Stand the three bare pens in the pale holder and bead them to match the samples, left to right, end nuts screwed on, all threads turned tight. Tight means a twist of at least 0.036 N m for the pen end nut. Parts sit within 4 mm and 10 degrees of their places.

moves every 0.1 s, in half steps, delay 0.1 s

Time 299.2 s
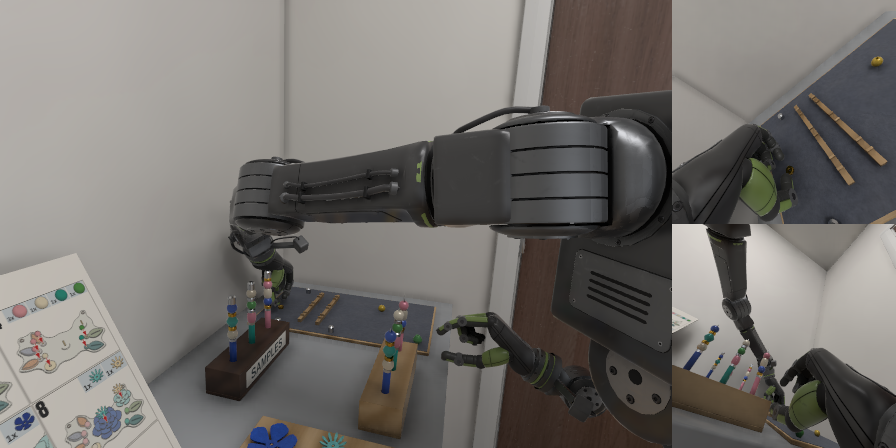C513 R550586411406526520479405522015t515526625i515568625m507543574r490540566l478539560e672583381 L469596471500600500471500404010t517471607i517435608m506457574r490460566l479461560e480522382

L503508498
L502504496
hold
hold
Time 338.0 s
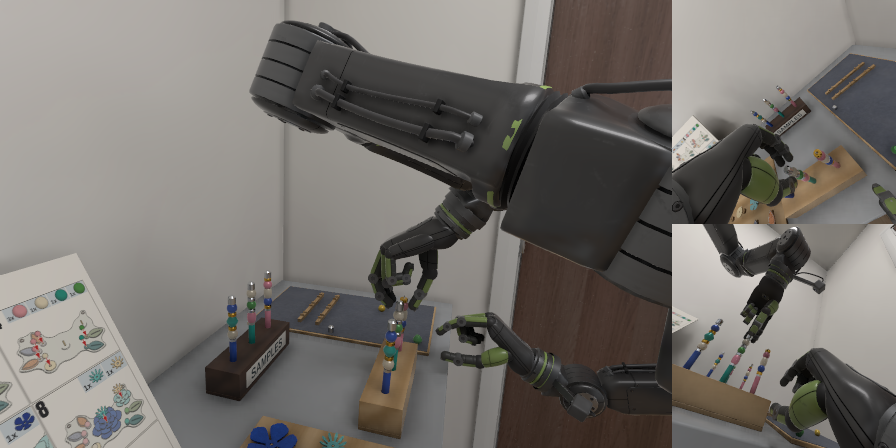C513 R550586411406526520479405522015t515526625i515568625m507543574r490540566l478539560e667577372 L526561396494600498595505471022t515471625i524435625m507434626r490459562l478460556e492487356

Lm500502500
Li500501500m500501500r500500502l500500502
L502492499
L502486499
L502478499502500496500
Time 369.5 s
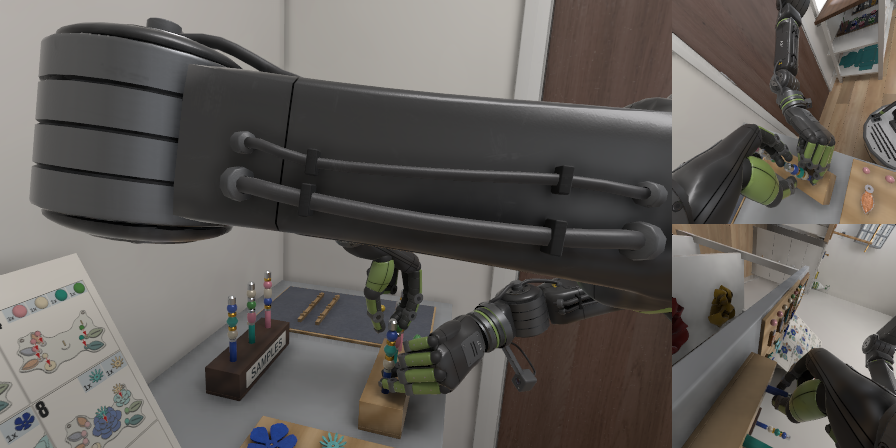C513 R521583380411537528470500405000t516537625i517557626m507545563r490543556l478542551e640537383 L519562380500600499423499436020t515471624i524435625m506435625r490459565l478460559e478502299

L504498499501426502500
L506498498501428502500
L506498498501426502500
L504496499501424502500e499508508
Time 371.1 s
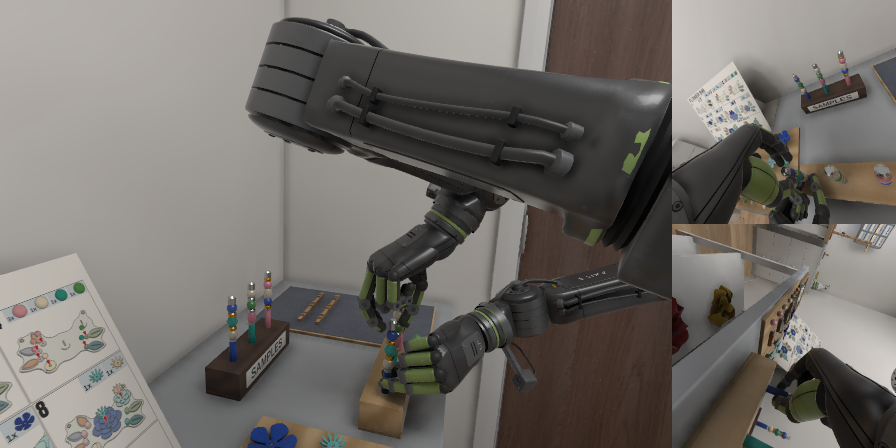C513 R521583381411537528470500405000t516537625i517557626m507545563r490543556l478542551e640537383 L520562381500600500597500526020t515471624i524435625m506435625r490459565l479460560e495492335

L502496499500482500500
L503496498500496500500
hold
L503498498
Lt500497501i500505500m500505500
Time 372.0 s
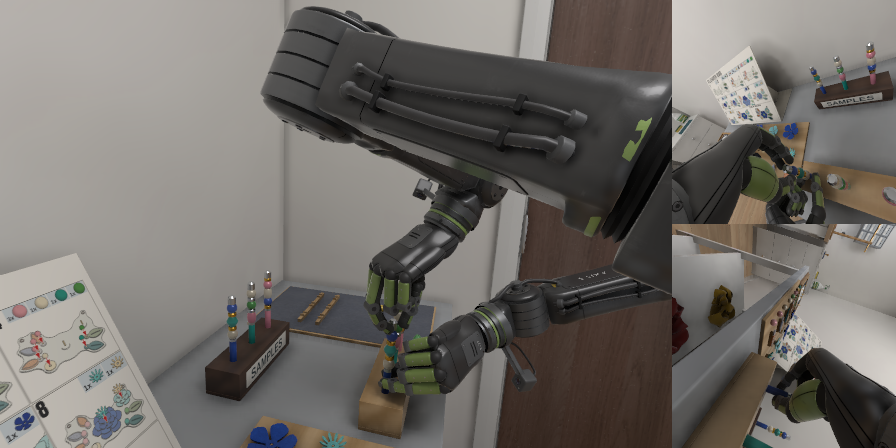C513 R521583380411537528470500405000t516537625i517557626m507545563r490543556l478542551e640537383 L521562380500600500592500539012t515467625i524441626m506440625r490459565l479460560e498489338

Lt500495500i500506500m500505500
Rt504515495 Lt500495500i500501500m500501500
Lt500496499i500502499m500502499
L504496499500510500500t501492497i499504498m500504497r500500499l500500499
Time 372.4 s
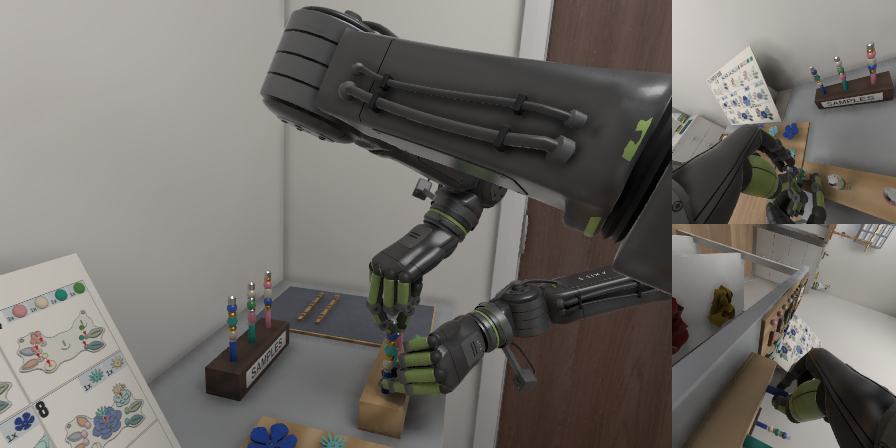C513 R521583380411537528470500405000t516537625i517557626m507545563r490543556l478542551e640537383 L521562380500600500592500539005t515464625i524444626m506443626r490459565l479460560e498489338

L503498500500532500500t501489495i498507497m500507496r500500497l500500497
L500498500500558500500t501489496l501500497
L499496498499584498500r500500497e474488457
L499496498499602498500i499505498m499505498r500500497l501499498
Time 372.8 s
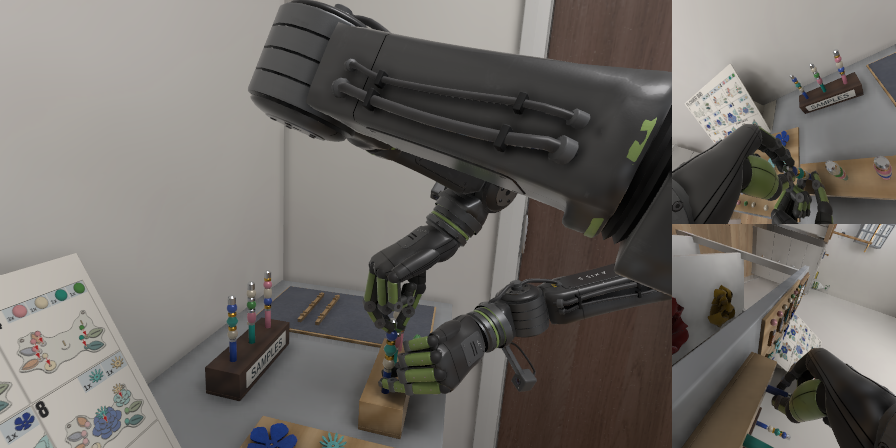C513 R521583381411537528470500405000t517537625i517557626m507545563r490543556l478542551e640537383 L521562380500600500599500516003t515463624i523445625m506445625r490459563l479460557e496489335

L502496499500608500500l500500498
L502496499502608499500r500500497l500500498e443534401
L500496497499606498500m500504498r500499497l500500498
L500496497499604498500
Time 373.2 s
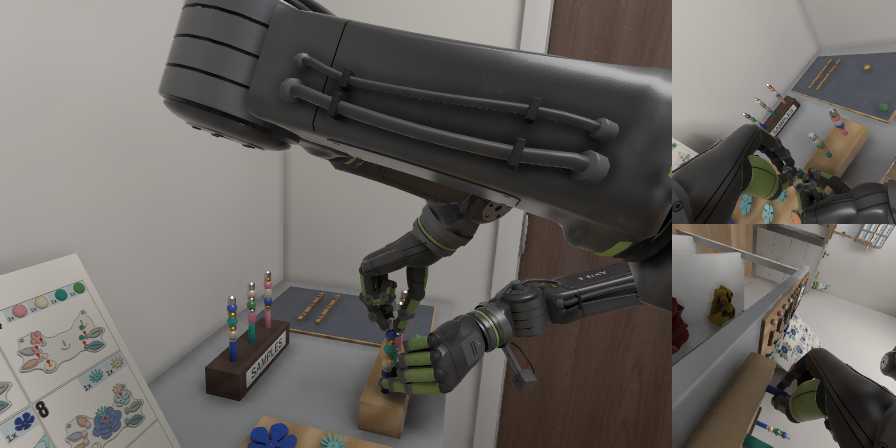C513 R521583381411537528470500405000t517537625i517557626m507545563r490543556l478542551e640537383 L520562380500600499574499433003t516463624i523445625m506445625r490459560l479460554e485491318

L502498499502598499500r500499498l500499498
L499498498502590499500
L499498498499582498500
L502498499499576498500m500503499r500499499l500499498
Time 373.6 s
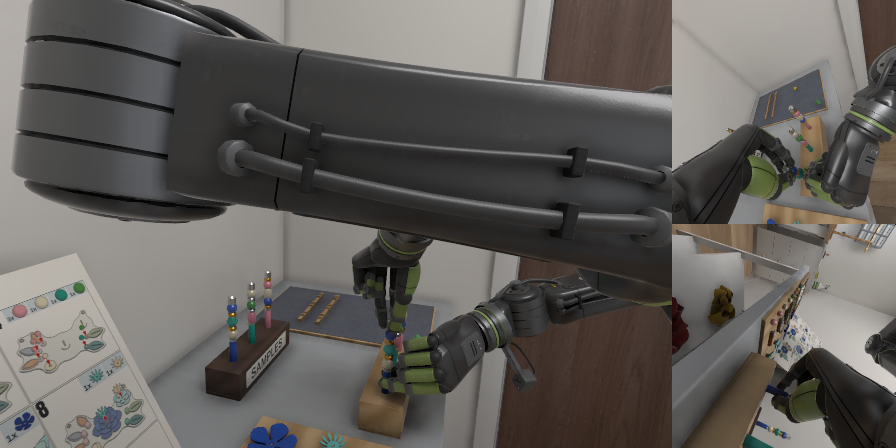C513 R521583381412537528470500405000t517537625i517557626m507545563r490543556l478542551e640537383 L520562380499600499519499402003t516463624i524445625m506445625r490458557l478459552e478499297

L502498499499572498500
L500498500498570497500
L500498500499570496500
L502498499500570497500
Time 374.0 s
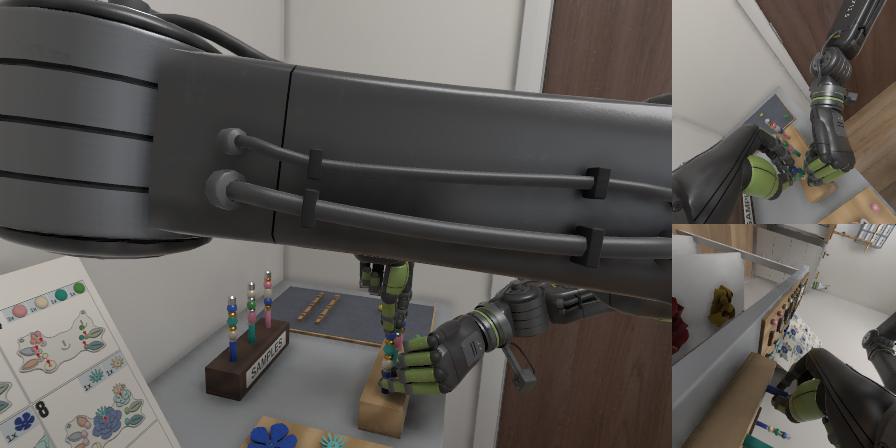C513 R521583381411537528470500405000t517537625i517557626m507545563r490543556l478542551e640537383 L520562380499600499458499409003t516463624i524445625m506445625r490458556l478458551e478501292

L502498499499574498500
L503498500499580498500
L503498500498588497500t499490496m500504498r500499499
L503498500498598497500
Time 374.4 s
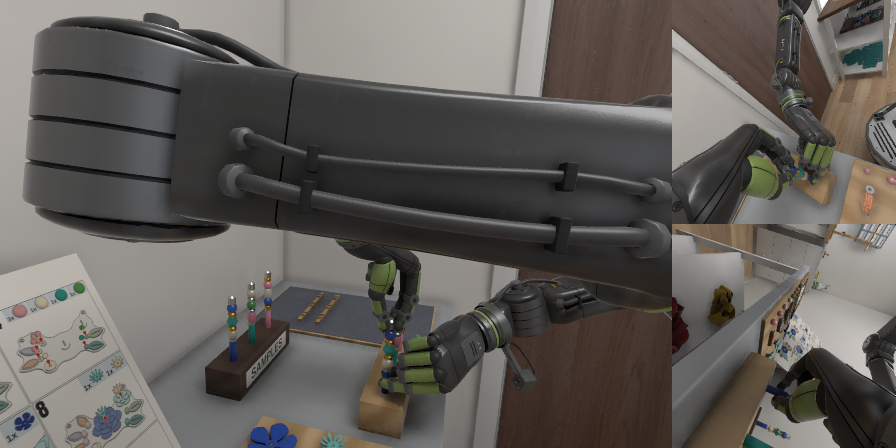C513 R521583381412537528470500405000t517537625i517557626m507545563r490543556l478542551e640537383 L519562380499600500415499447003t516462624i524445625m506445625r490458556l478458551e478501298

L503498500499606498500
L504496499499608498500e531496601
L506496501499608498500
L506496501497608500500e545496596
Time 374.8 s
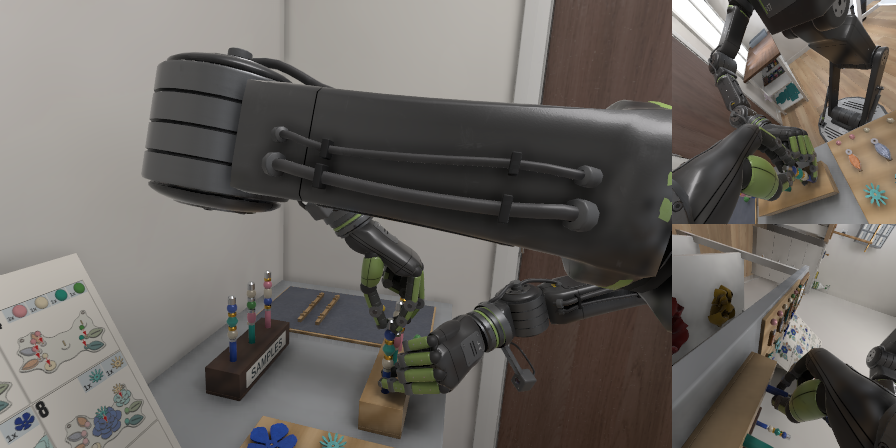C513 R521583381411537528470500405000t517537625i517557626m507545563r490543556l478542551e640537383 L519562381500600500403500523003t515462624i524444625m506445625r490457556l478458550e483501316

L504496499497610500500
L504496499497610500500e548496576
L504496499498598501500
L504496499498574501500
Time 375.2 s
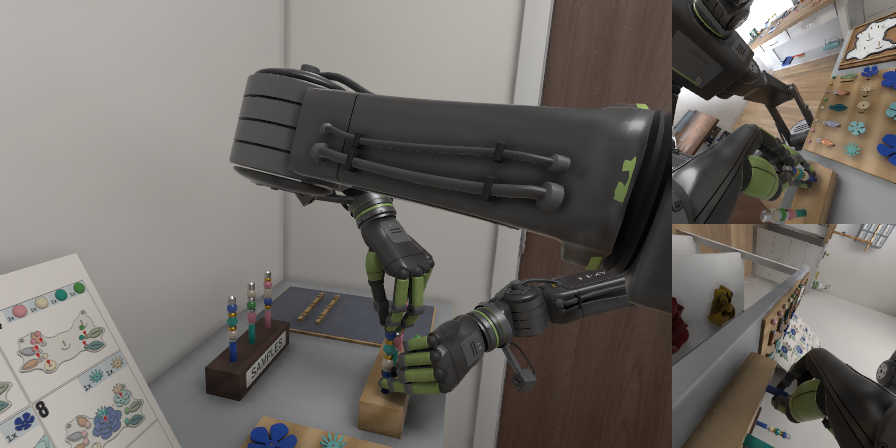C513 R521583381411537528470500405000t517537625i517557626m507545563r490543556l478542551e640537383 L520562381501600500450500586003t515462624i524444625m506445625r490457556l478458550e492500333

L503496498498548501500e520494525
L503496498498522501500
hold
L502496499
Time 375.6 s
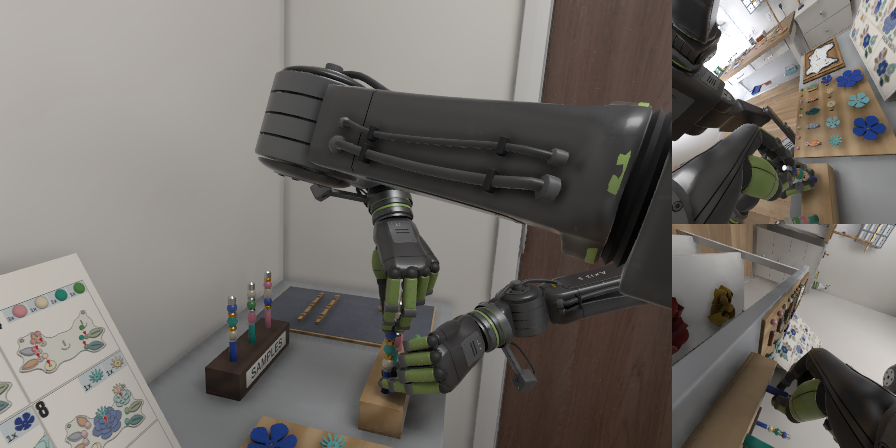C513 R521583381411537528470500405000t517537625i517557626m507545563r490543556l478542551e640537383 L520562381501600499478501597003t515462624i524445625m506444625r490457556l478458550e496499339

L502496499501500502500
hold
hold
L502496499500498500500t499494498i499503499m500503499
L503496498500496500500t500499500i500501500m500501500
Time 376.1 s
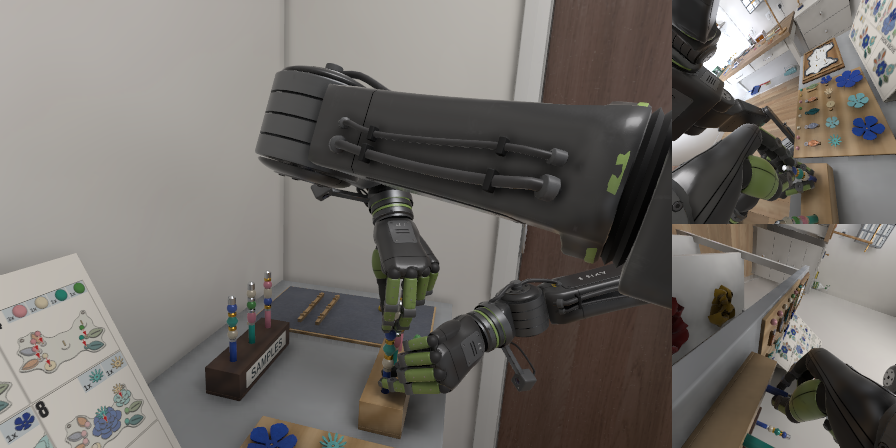C513 R521583381411537528470500405000t517537625i517557626m507545563r490543556l478542551e640537383 L520562381500600500478500597003t515462624i524445625m506444625r490457556l478458550e496499339

L503496498500492500500t500502500i500498500m500498500
L503496498500486500500t500504500i500496500m500496500
L502496499501472502500t500507500i500493500m500492500r500501501l500501501
L502498499501456502500i500492500m500492500r500501502l501503503
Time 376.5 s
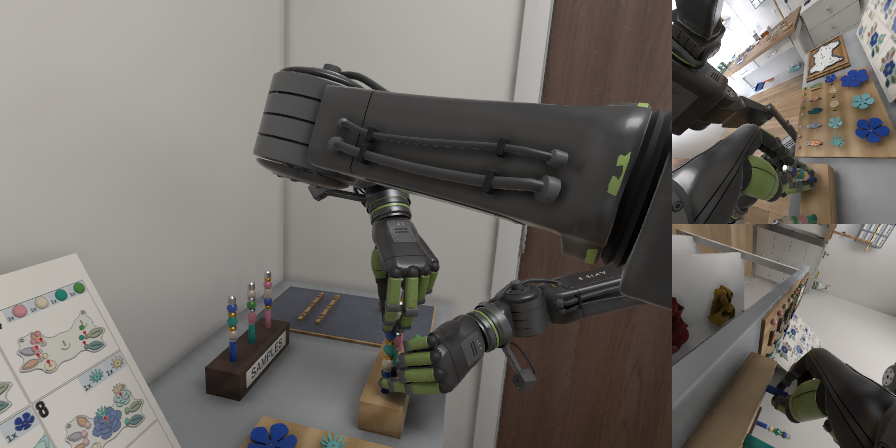C513 R521583381411537528470500405000t517537625i517557626m507545563r490543556l478542551e640537383 L520562381501600499471501596007t515464624i524442625m506442625r490457556l478458550e496500338

L502498496500430500500i500495500m500493500r500502506l500501504e477504468
L501498494501406502500i500498500m500498500r500501504l501501503
L501498494501394502500m500501500r500501507l501500506e458504432
L502498496500392500500i500501500r500501505
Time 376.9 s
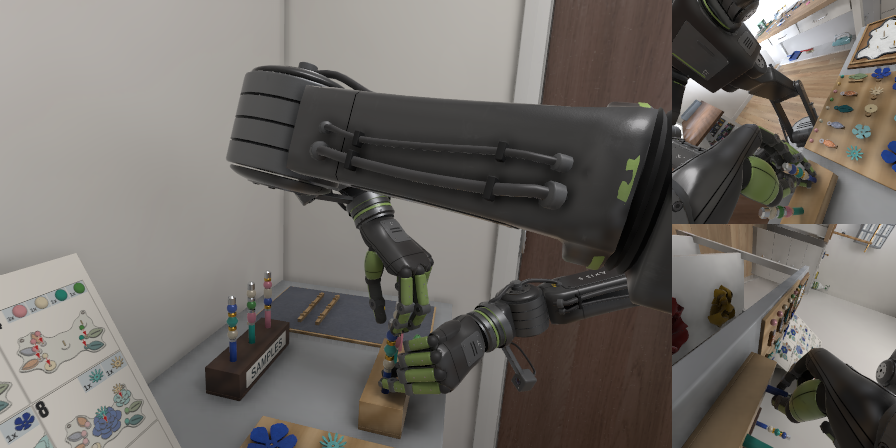C513 R521583381411537528470500405000t517537625i517557626m507545563r490543556l478542551e640537383 L519562381500600500428500570021t515470624i524435625m506434625r490459560l478460554e490500331

L502498496501392502500
L504498495501392502500e466502409
L505498496503394500500r500500501
L503498498503396500500
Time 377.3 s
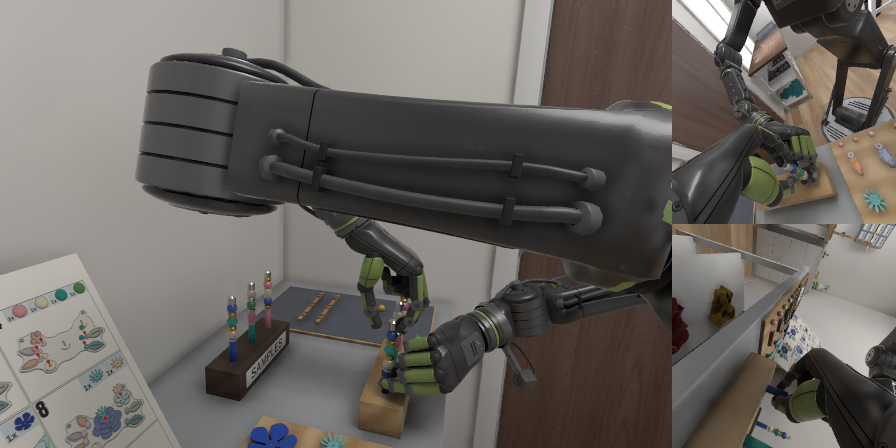C513 R521583380411537528470500405000t517537625i517557626m507545563r490543556l478542551e640537383 L519562380499600499400499505020t515470624i524436625m506435625r490460565l479461559e481501312

L503496498503404500500e487504423
L505498496501414502500
L505498496501420502500
L505498496501424502500
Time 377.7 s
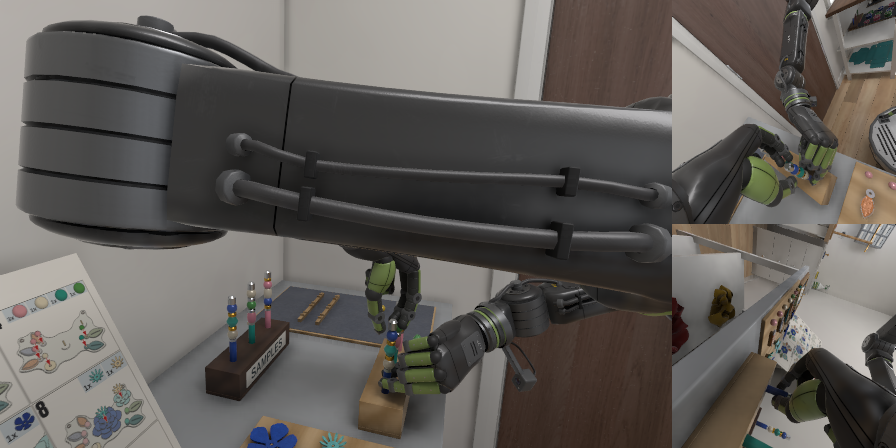C513 R521583380411537528470500405000t517537625i517557626m507545563r490543556l478542551e640537383 L519562380500600499428499430020t515470624i524436625m506435625r490460566l479460559e478502296

L506496498501428502500
L504496499501428502500
L504498499501424502500e499510508
L504496499501420502500
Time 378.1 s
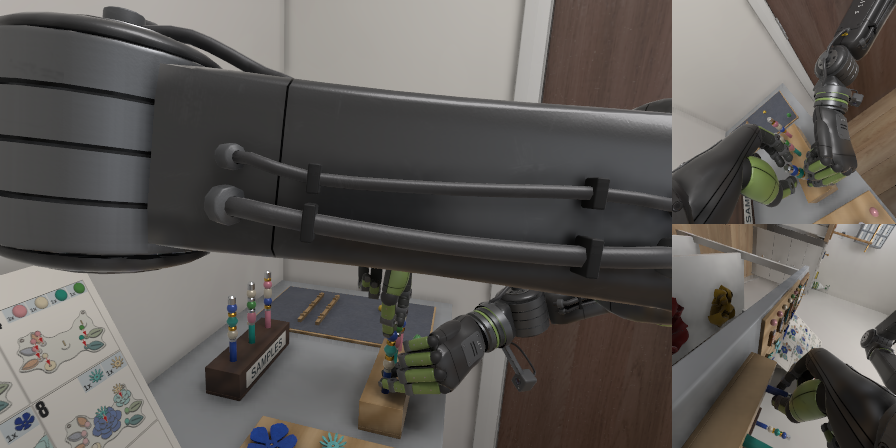C513 R521583380411537528470500405000t517537625i517557626m507545563r490543556l478542551e640537383 L520562380500600499476499403020t515470624i524436625m506435625r490460566l479460559e478503291

L503496500501414502500
L504496502503408500500
L504498502501402502500
L503496500500396503500
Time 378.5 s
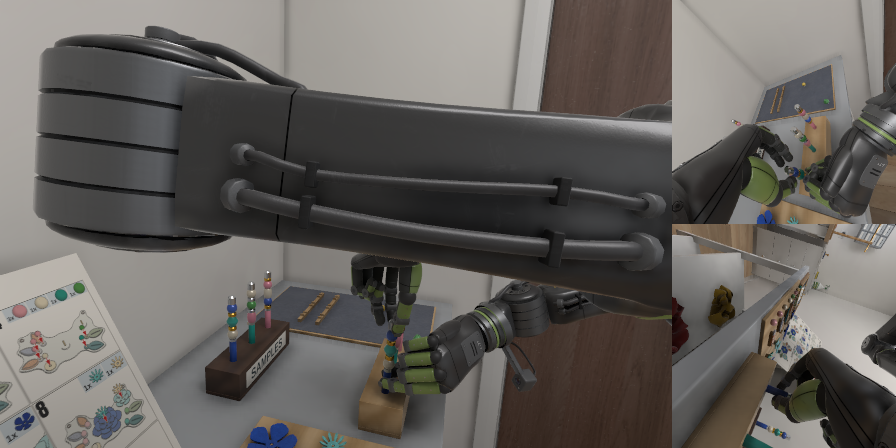C513 R521583380411537528470500405000t517537625i517557626m507545563r490543556l478542551e640537383 L520562380501600500539499408020t515470624i524436625m506435625r490460566l479460559e479502301

L503496500500392503500e538484613
L503498500500392503500
L504500499498392501500e552472596
L503500498498392501500e560444583
